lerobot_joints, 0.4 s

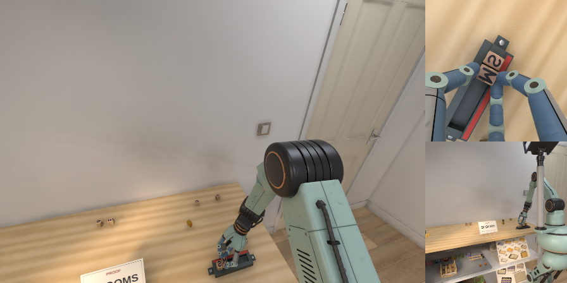R joints 7 33 118 44 38 -48, 385 53 854, -8 42 -90, 100 4 -7, 17, tips 0 -32 148, 7 5 146, -7 5 146. Torso joints 285. Base. Camera 61 187 1566, 86 -22 -46, -25 -97 0
{"j1.pos": 7.1, "j2.pos": 33.5, "j3.pos": 118.5, "j4.pos": 43.9, "j5.pos": 37.8, "j6.pos": -47.7, "grip.pos": 12, "thumb_x.pos": 0.0, "thumb_y.pos": -32.4, "thumb_z.pos": 148.4, "index_x.pos": 6.6, "index_y.pos": 4.7, "index_z.pos": 145.9, "middle_x.pos": -6.8, "middle_y.pos": 4.7, "middle_z.pos": 146.0, "t1.pos": 284.9, "forward.pos": 0.0, "left.pos": 0.0, "turn_left.pos": 0.0}

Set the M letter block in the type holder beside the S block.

{"j1.pos": 6.7, "j2.pos": 35.5, "j3.pos": 118.1, "j4.pos": 45.7, "j5.pos": 36.4, "j6.pos": -49.4, "grip.pos": 1, "thumb_x.pos": 0.0, "thumb_y.pos": -20.5, "thumb_z.pos": 145.1, "index_x.pos": 1.9, "index_y.pos": -1.9, "index_z.pos": 142.3, "middle_x.pos": -2.5, "middle_y.pos": -2.7, "middle_z.pos": 142.1, "t1.pos": 284.9, "forward.pos": 0.0, "left.pos": 0.2, "turn_left.pos": 0.0}
